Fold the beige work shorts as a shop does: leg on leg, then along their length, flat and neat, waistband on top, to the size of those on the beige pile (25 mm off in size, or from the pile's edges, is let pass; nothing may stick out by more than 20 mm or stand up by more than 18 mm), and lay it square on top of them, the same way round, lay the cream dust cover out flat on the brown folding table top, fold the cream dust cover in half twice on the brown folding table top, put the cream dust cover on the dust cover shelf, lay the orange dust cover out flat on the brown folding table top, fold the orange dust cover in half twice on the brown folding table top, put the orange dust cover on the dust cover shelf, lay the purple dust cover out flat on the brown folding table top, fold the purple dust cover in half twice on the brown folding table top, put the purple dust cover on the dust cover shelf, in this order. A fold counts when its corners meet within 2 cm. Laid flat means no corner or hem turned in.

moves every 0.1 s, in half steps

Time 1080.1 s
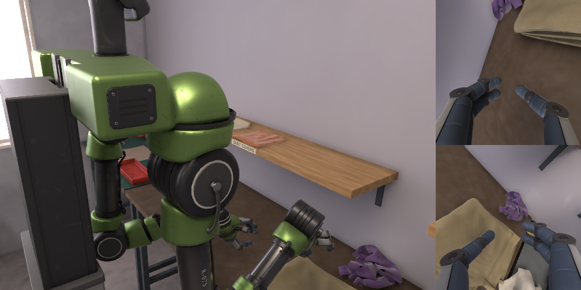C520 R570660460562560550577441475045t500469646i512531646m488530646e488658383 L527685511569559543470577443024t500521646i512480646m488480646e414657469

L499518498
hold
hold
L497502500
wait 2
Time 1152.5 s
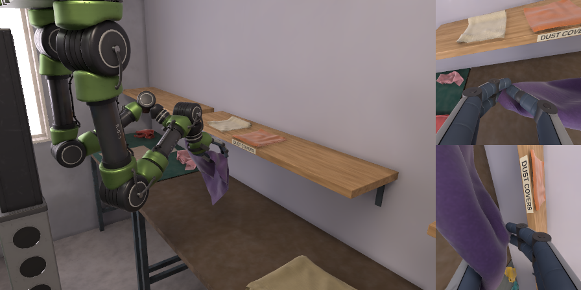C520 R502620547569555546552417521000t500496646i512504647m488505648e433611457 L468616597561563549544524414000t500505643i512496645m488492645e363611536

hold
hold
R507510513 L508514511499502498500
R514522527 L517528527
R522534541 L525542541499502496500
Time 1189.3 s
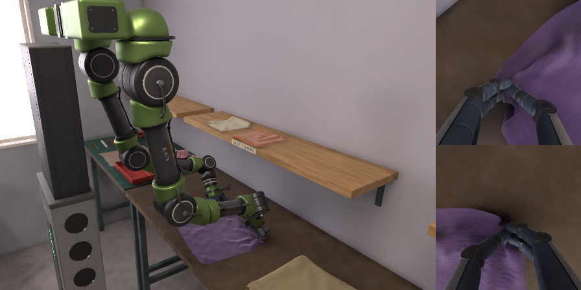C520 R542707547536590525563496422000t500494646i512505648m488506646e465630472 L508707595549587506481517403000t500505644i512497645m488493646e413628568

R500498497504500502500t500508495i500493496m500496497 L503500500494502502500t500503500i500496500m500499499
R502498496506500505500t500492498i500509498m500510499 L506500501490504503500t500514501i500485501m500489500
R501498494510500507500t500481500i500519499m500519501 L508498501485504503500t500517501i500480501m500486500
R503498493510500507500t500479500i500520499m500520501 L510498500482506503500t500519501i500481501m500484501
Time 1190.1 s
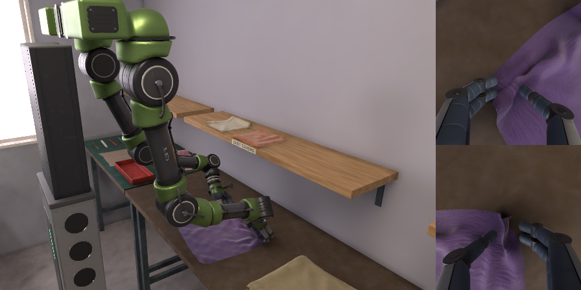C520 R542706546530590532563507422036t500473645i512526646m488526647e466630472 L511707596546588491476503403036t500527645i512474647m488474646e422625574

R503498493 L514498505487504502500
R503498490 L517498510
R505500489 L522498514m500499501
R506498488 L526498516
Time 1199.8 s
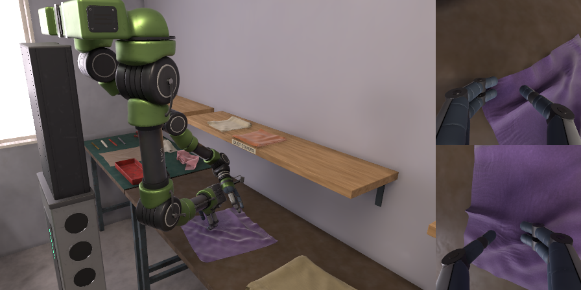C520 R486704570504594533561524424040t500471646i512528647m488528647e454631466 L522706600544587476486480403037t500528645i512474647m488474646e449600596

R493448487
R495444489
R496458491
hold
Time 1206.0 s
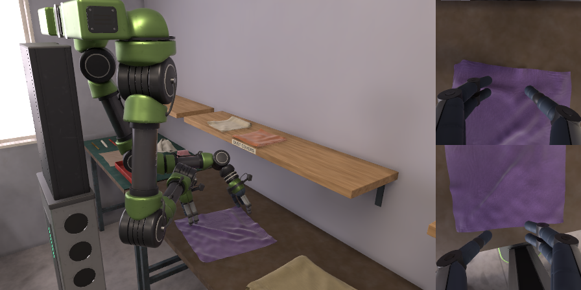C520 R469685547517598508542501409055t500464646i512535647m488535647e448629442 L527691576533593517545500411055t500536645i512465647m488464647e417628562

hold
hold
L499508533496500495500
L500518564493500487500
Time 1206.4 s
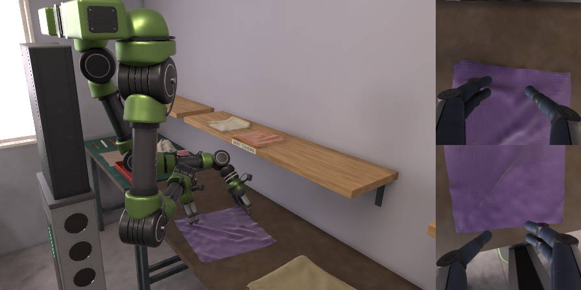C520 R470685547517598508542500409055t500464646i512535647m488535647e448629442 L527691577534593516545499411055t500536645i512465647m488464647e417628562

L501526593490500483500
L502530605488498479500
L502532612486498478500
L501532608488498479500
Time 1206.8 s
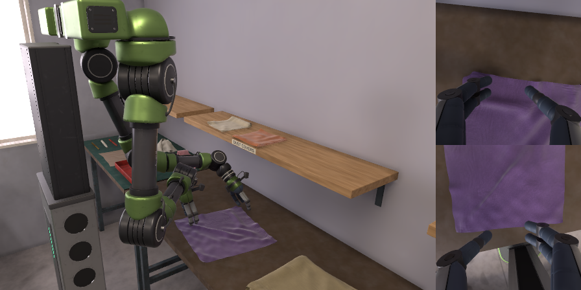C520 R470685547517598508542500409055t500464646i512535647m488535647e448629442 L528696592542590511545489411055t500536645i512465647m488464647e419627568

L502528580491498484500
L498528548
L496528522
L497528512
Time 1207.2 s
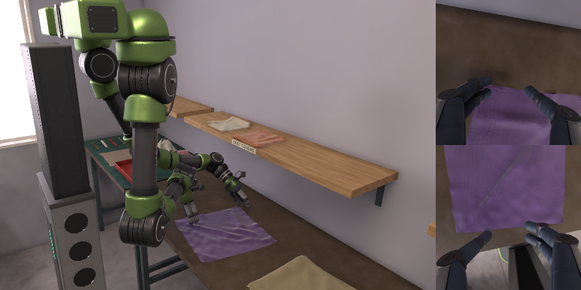C520 R470685547517598508542500409055t500464646i512535647m488535647e448629442 L528700603548587507545482412055t500536645i512465647m488464647e423624573

L496528508
L495528506
L493520500
L493510493
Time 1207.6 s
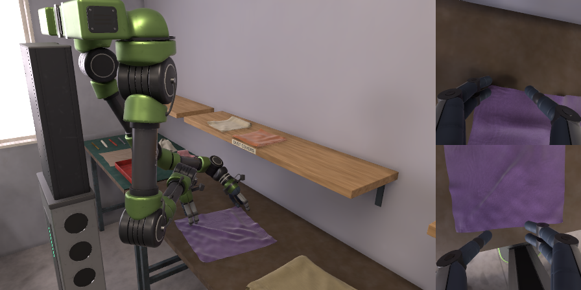C520 R470685547517598508542500409055t500464646i512535647m488535647e448629442 L528705604548587507545483412055t500536645i512465647m488464647e425623575

L492502486
L491500481
L492500479
L492500479
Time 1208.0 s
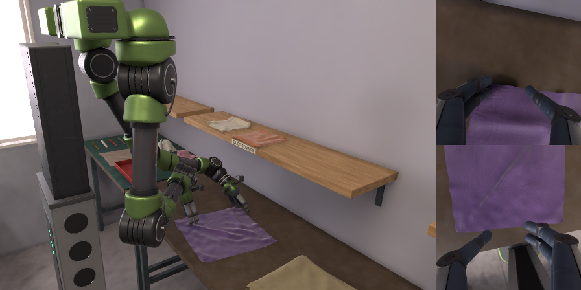C520 R469685547517598508542500409055t500464646i512535647m488535647e448629442 L527705602548587508545483412055t500536645i512465647m488464647e423624573

L492500479m500501500
L491500481
L491500481
L491496481
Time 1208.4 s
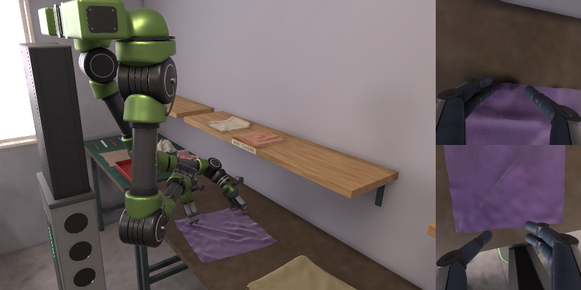C520 R470685547517598508542500409055t500464646i512535647m488535647e448629442 L525705599548587508545483412055t500536645i512465647m488464647e421625571

L493482480
L493464480
L496448481
L496446481
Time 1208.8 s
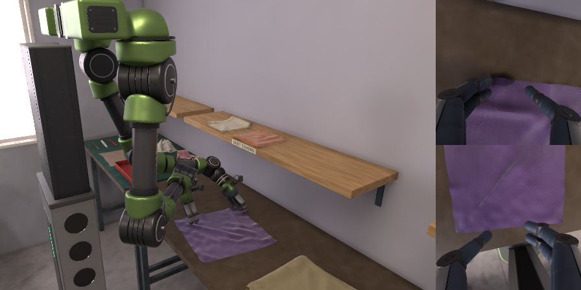C520 R470685547517598508542500409055t500464646i512535647m488535647e448629442 L525701596548587508545483412054t500536645i512465647m488465647e417627569

L497458485
hold
L498488497
hold
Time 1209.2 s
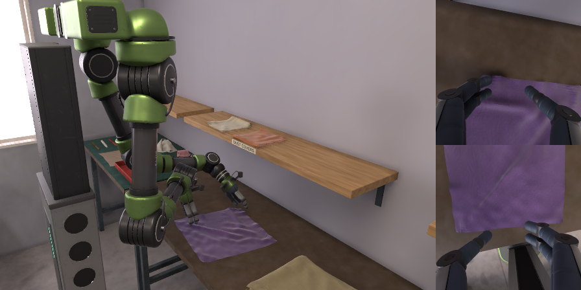C520 R470685547517598508542500409055t500464646i512535647m488535647e448629442 L524696594548587508545483412054t500536645i512465647m488465647e415628567

hold
hold
L493496480
L486494463
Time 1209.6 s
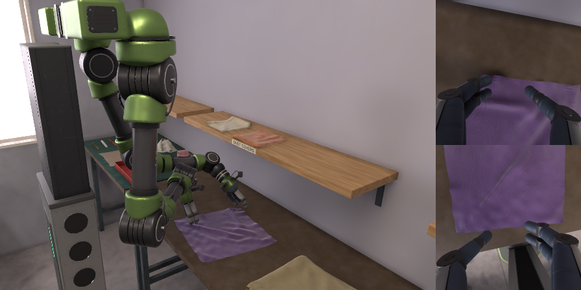C520 R470685547517598508542500409055t500464646i512535647m488535647e448629442 L524696593548587507545483412054t500536645i512465647m488465647e415628567

L481492447
L479490444
L484492457
hold
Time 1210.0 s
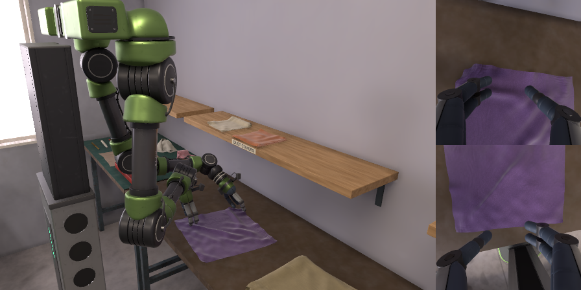C520 R469685547517598508542500409055t500464646i512535647m488535647e448629442 L521695585548587508545483412054t500536645i512465647m488465647e409629563

hold
hold
hold
L499498498
L498500501501502502500t500496500i500504500m500504500
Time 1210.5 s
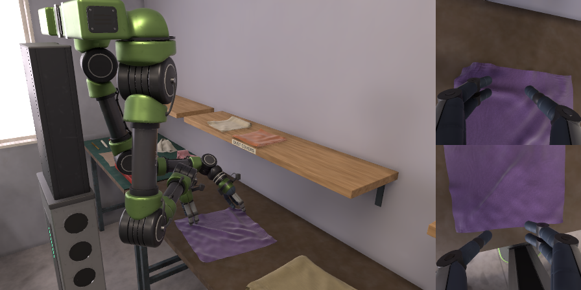C520 R470685547517598508542500409055t500464646i512535647m488535647e448629442 L521695585548587507545483412054t500536645i512465647m488465647e409630563

L502510513504502512500t500495500i500505500m500505500
L506520528506502525500i500505500m500505500
L509530540509502536500t500499500i500501500m500501500
L508534546511502542500t500494499i500505499m500505499
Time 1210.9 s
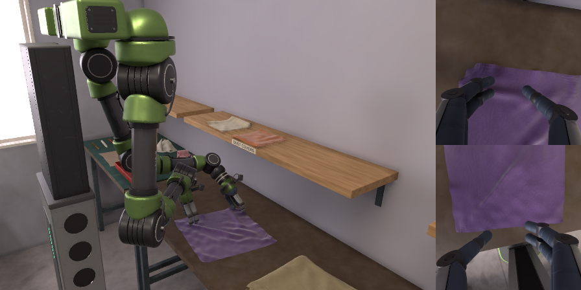C520 R469685547517598508542500409055t500464646i512535647m488535647e448629442 L521698588540591509545489411046t500532645i512469647m488469647e414628565

L508534549510502545500t500498500i500502500m500502500
L507534544511500542500t500492499i500507499m500507499
L503528532507500530500t500501501i500500501m500499501
L500524517i500499500
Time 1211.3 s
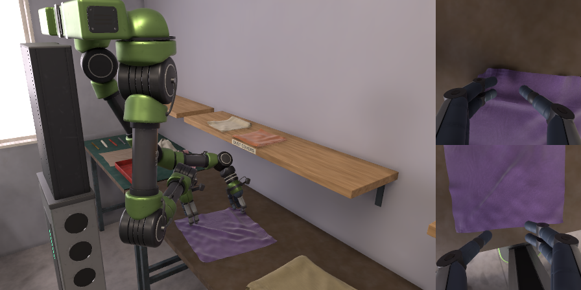C520 R470685547517598508542500409055t500464646i512535647m488535647e448629442 L523704595519597514545504411036t500527645i512474646m488474646e428623571

L497520507
L498518501m500499500
L498520501501500502500i500499500
L497520500
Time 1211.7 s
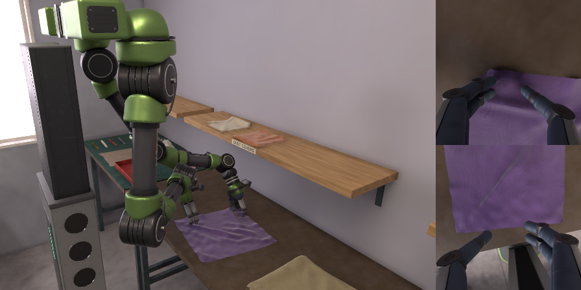C520 R469685547517598508542500409055t500464646i512535647m488535647e448629442 L522707596516598515545506411041t500530646i512471646m488471647e431622572

hold
hold
hold
Lt500502500
hold
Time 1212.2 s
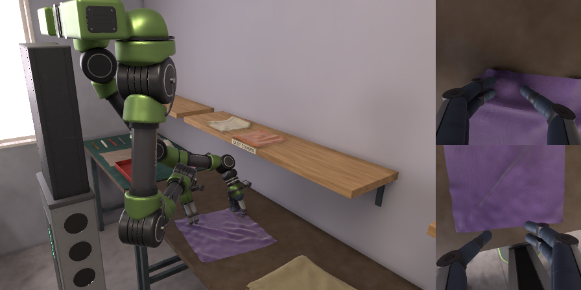C520 R470685547517598508542500409055t500464646i512535647m488535647e448629442 L522708596516598514545505411041t500529645i512471646m488471647e432621572

Lt500502501
L497508500t500498501i500504500m500504500
Lt500490501i500512500m500512500
Lt500489501m500512500
Lt500488500i500512500m500512500
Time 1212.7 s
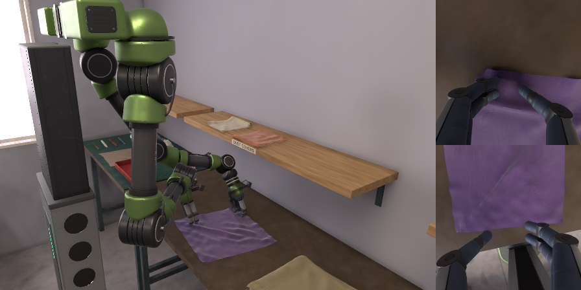C520 R470685547517598508542500409055t500464646i512535647m488535647e448629442 L523708596516598514545505411027t500524646i512480647m488480647e432621572

Lt500489500i500505500m500506500
Lt500494500i500505500m500506500
Li500501500m500502500
Lt500497499i500504499m500504499
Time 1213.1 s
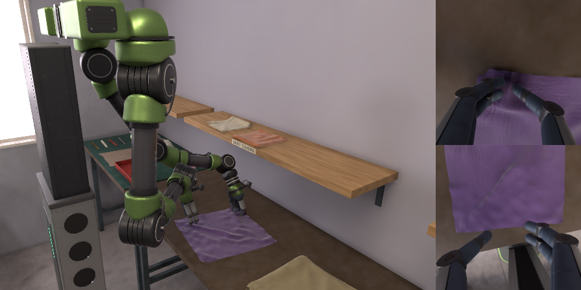C520 R469685547517598508542500409055t500464646i512535647m488535647e448629442 L523708596516598515545506411013t500516646i512486647m488485647e432621572

Lt500493497i500506498m500506498
Lt500492497i500506498m500508498
hold
hold
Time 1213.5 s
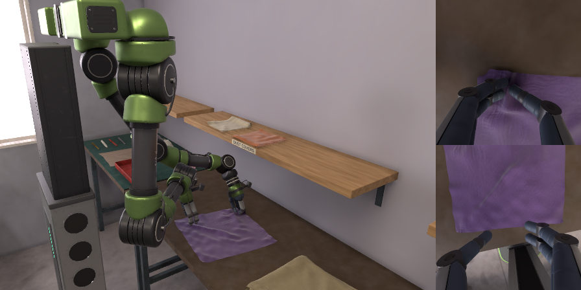C520 R469685547517598508542500409055t500464646i512535647m488535647e448629442 L523708597515598515545507411002t500509643i512492645m488488645e432621573

Li500502499
L496504495t500498499m500505499
L496502495i500502500
L498500497
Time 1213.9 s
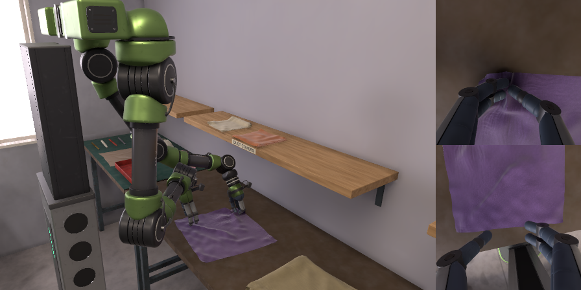C520 R469685547517598508542500409055t500464646i512535647m488535647e448629442 L523708597515598515545507411000t500508643i512493644m488490645e432621572

hold
hold
hold
Lt500494498i500505498m500506498
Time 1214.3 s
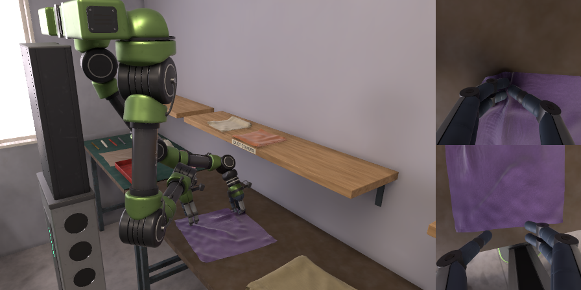C520 R470685547517598508542500409055t500464646i512535647m488535647e448629442 L522708596515598515545506411000t500508642i512493645m488491645e432621572

Lt500493497i500506498m500507498
Lt500493497
Lt500495498
L497490500504500495500
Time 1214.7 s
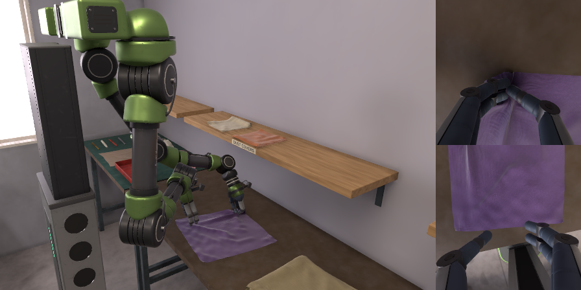C520 R470685547517598508542500409055t500464646i512535647m488535647e448629442 L522708596515598515545506411000t500506642i512494645m488494644e431621572

L497478502507502490500t500494498
L496466505512502486500t500495498
L495460506514502485500t500499500i500501500m500501500
L495458506514502485500
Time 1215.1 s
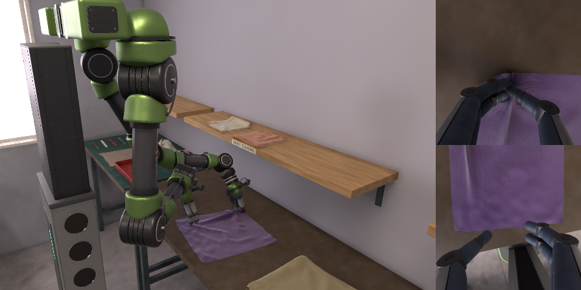C520 R470685547517598508542500409055t500464646i512535647m488535647e448629442 L522704597521596519545508411000t500506643i512494645m488494645e426624570

L496458508513502483500
L495468506511502487500t500499500m500501500
hold
L498490501
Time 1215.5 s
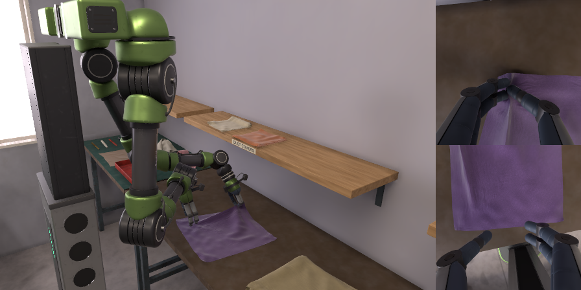C520 R470685547517598508542500409055t500464646i512535647m488535647e448629442 L522699598528593525544510411000t500507643i512494645m488494645e420626568

hold
hold
hold
L497492502505500494500
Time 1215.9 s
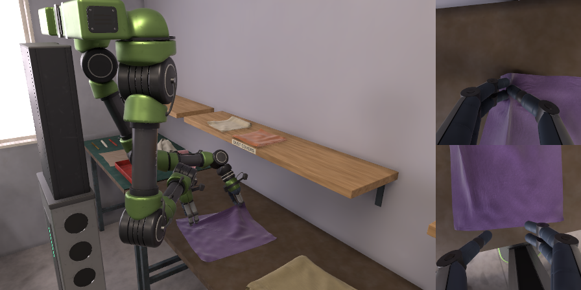C520 R470685547517598508542500409055t500464646i512535647m488535647e448629442 L522698598529592525544510411000t500507643i512493645m488494645e420626567

L495486506511500487500
L493482510514502482500
L495480511516502481500
L496490505509502486500
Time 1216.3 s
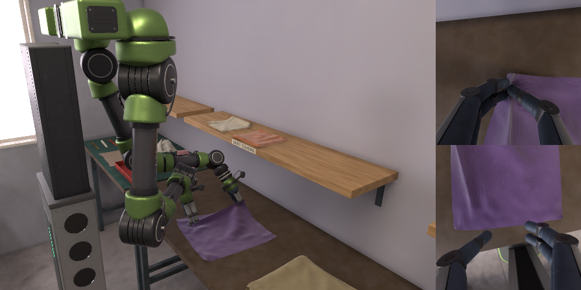C520 R470685547517598508542500409055t500464646i512535647m488535647e448629442 L522696600537588531545513412000t500507643i512493645m488494645e416628566

L500502497501502492500
L500512490493500497500
L501518487490500500500
L501518487488500501500
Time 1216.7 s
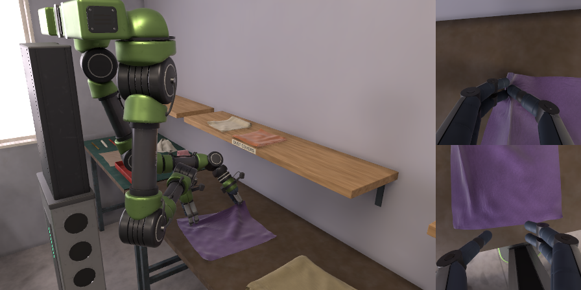C520 R470685547517598508542500409055t500464646i512535647m488535647e448629442 L522697599538588529545510411000t500507643i512493645m488494645e415628565

L499520486488500501500
L502518486488500501500
L502518486488498501500
L503518488
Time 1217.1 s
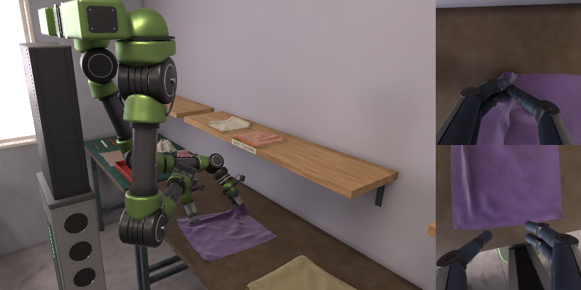C520 R470685547517598508542500409055t500464646i512535647m488535647e448629442 L522701597538590523545504411000t500507643i512494645m488494645e416628566

L503518488
L503518488
L503516488
L503516488
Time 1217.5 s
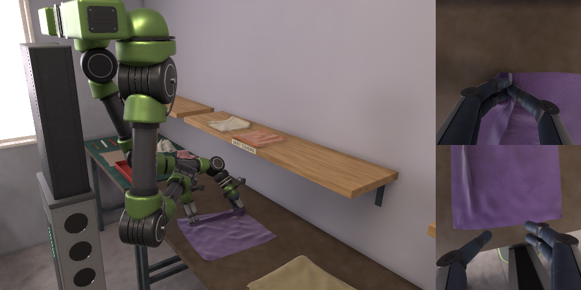C520 R470685547517598508542500409055t500464646i512535647m488535647e448629442 L523704595537590522545503411000t500507643i512494645m488494645e418627566

L503516488
L503516488
L503514490
L503510493
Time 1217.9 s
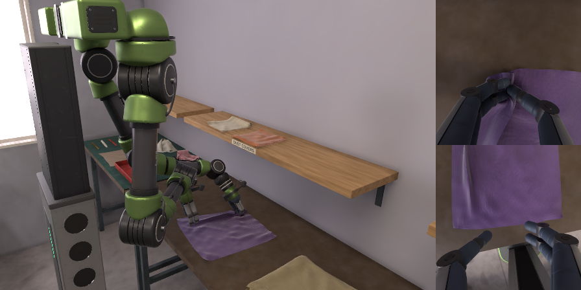C520 R470685547517598508542500409055t500464646i512535647m488535647e448629442 L524706593537590522546503411000t500507643i512494645m488494645e419627566

hold
hold
hold
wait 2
L498500501496500498500
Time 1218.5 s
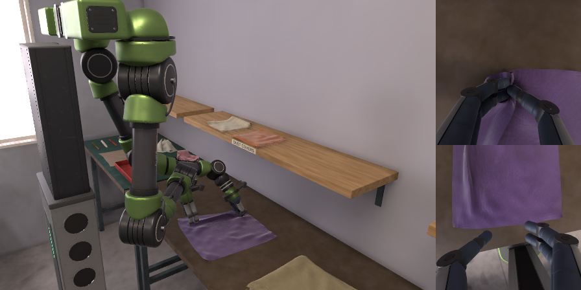C520 R470685547517598508542500409055t500464646i512535647m488535647e448629442 L524707593538590522545503411000t500507643i512493645m488494645e419627566

L497498502492500496500t500503500i500498500m500497500
L496498505488500494500t500512502i500488501m500488501
L495496506487500492500t500519502i500482501m500482501
L497496507487500492500t500518502i500483501m500484501
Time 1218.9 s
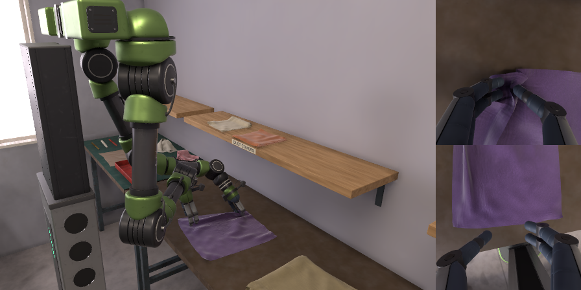C520 R470685547517598508542500409055t500464646i512535647m488535647e448629442 L524707594540590517545496411022t500520645i512481646m488481646e419627567

L497496507487500492500t500514501
L497496507485500493500t500505500
L497496507485500493500t500501500m500497500
L495498511
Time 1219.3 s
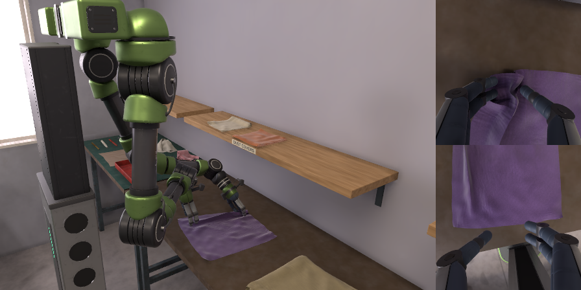C520 R470685547517598508542500409055t500464646i512535647m488535647e448629442 L524706595544589510545488412037t500528645i512474646m488475646e419626569

L492498516t500499500
L491500519m500497501
L491500521
L491500521
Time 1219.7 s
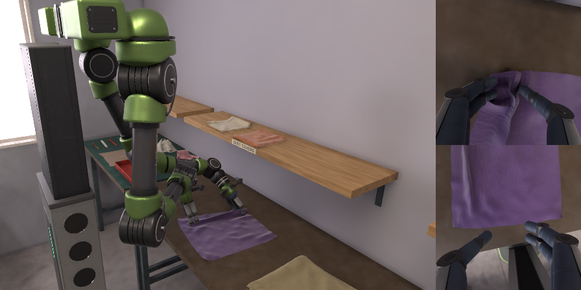C520 R470685547517598508542500409055t500464646i512535647m488535647e448629442 L523706598544589509545486412036t500528645i512474646m488475646e419626570

L491500521
L491500521
L491496521
L491484514m500496501
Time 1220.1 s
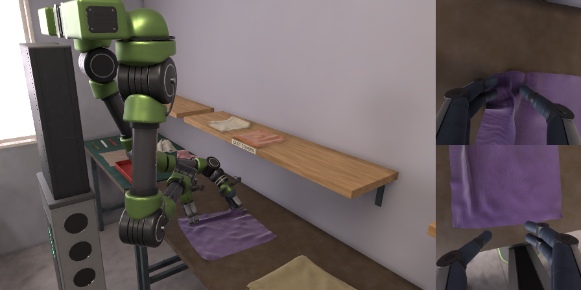C520 R470685547517598508542500409055t500464646i512535647m488535647e448629442 L521706601544589509545486412036t500528645i512474646m488474646e419626571

L494468505
L492456496m500499500
L493450487m500501500
L494456465m500502500
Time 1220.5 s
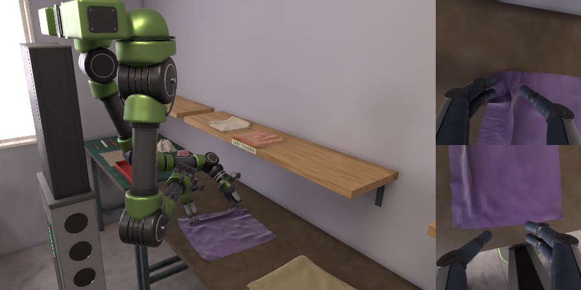C520 R470685547517598508542500409055t500464646i512535647m488535647e448629442 L520700601544589509545486412037t500528645i512474646m488472647e417627570

L497464438
L498472415
L499476410
L497484431
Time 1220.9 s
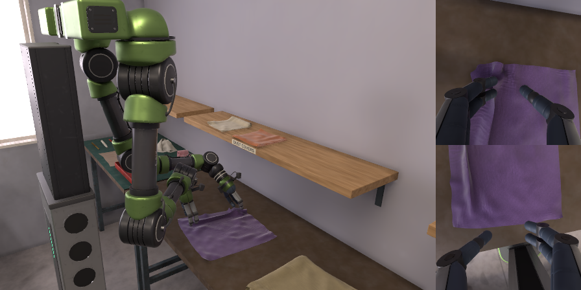C520 R470685547517598508542500409055t500464646i512535647m488535647e448629442 L520695589544589509545487412037t500528645i512474646m488474647e411629565

hold
L498496484
hold
hold
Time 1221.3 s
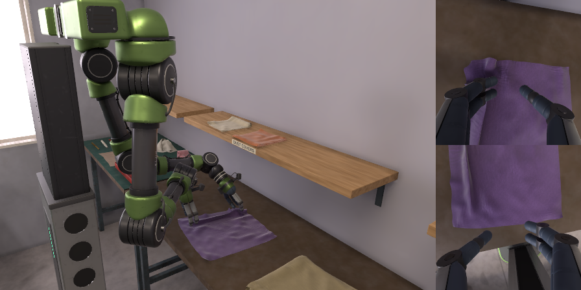C520 R470685547517598508542500409055t500464646i512535647m488535647e448629442 L520695586544589509545486412037t500528645i512474646m488474647e410629563

hold
R533502484500496497500 L498506511502500506500t500502500i500498500m500498500
R567506469503490493500 L498514524504500512500
R594510456504488492500 L497520534506498518500t500501500
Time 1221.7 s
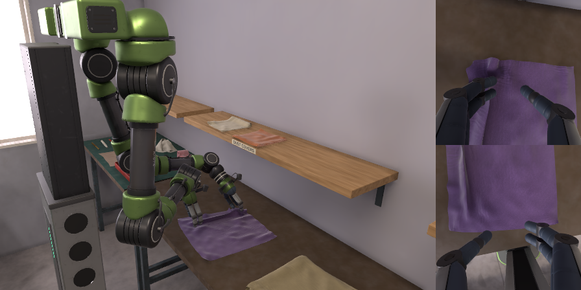C520 R475686544518598509544500410055t500464646i512535647m488535647e446628442 L520696588541591510545489412040t500529645i512472647m488472647e411629564

R606512453506486491500 L500522537506498523500
R610512450506486491500 L498524538508496524500
R605510454505486489500 L499524540508496524500
R576506465 L503530535507498530500
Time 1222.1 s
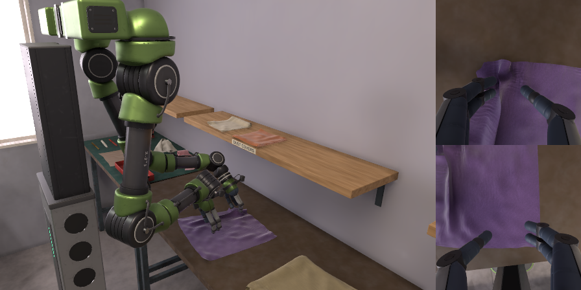C520 R492688537522597514551501414055t500464646i512535647m488535647e440628443 L520700594529595514548498412040t500529645i512472647m488472647e417627567

R543502481501494494500 L507534530505498534500
L509534519503498528500
L504530509
L500528503500500507500
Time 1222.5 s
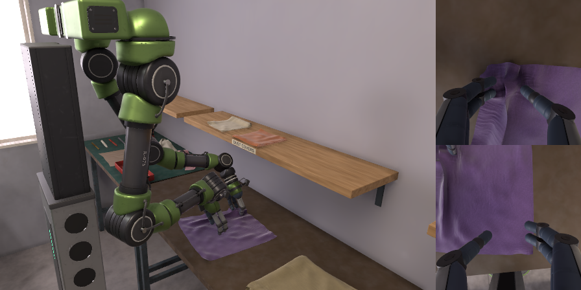C520 R496688536523596514552500415055t500464646i512535647m488535647e438628445 L521706597516598515548506413040t500529645i512472647m488472647e428623571

L497524500
L497518500
L497510500500500500500
L498510501
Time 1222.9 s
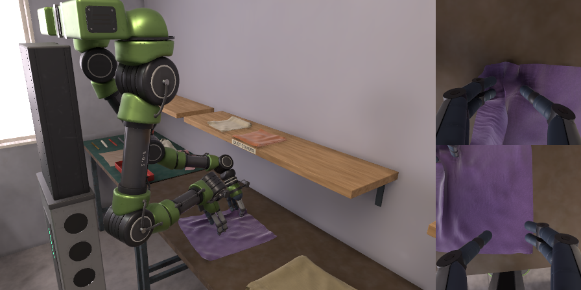C520 R496688535523596514552500415055t500464646i512535647m488535647e438628445 L521708597516598515548506412039t500528645i512472647m488472647e429622572

Lt500501501
Lt500502501
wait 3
Lt500503502
R500500500
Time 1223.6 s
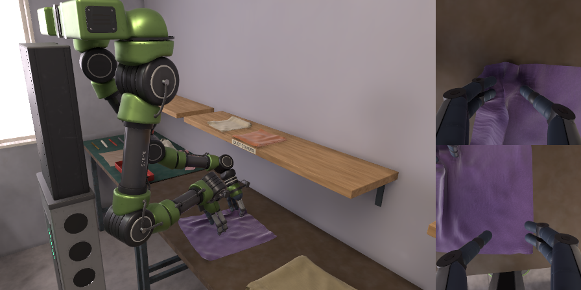C520 R496688535523596514552500415055t500464646i512535647m488535647e438628446 L521708597515598514548505412039t500528645i512472647m488472647e430622572

hold
hold
Lt500497501i500504500m500505500
Lt500488500i500512500m500512500
Lm500512500
